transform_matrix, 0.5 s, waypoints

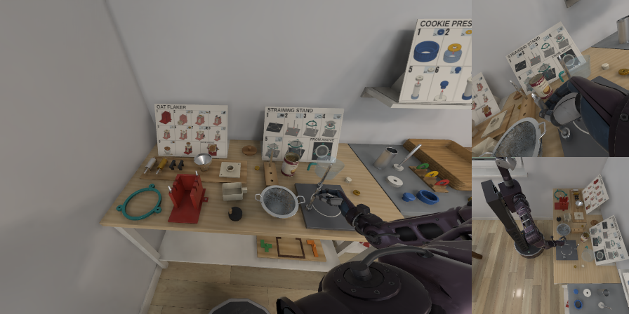R 325 -462 931, 77 53 -35, 55 -83 -6, 7, tips 16 29 104, 15 48 106, 6 48 105, -8 36 47, -18 35 43. Base. Head -23 42. Camera 127 -39 1438, 68 -29 -67, -39 -92 0
matrix: 0.329 0.550 0.768 0.325 0.146 -0.833 0.534 -0.462 0.933 -0.063 -0.354 0.931; gripper: 0.007; thumb: 0.016 0.029 0.104; index: 0.015 0.048 0.106; middle: 0.006 0.048 0.105; ring: -0.008 0.036 0.047; little: -0.018 0.035 0.043
base: 0.000 0.000 0.000
head: -0.404 0.732

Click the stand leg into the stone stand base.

matrix: 0.324 0.551 0.769 0.325 0.145 -0.832 0.535 -0.460 0.935 -0.062 -0.350 0.933; gripper: 0.031; thumb: 0.013 0.018 0.104; index: 0.017 0.061 0.106; middle: 0.006 0.061 0.105; ring: -0.008 0.034 0.052; little: -0.018 0.034 0.047
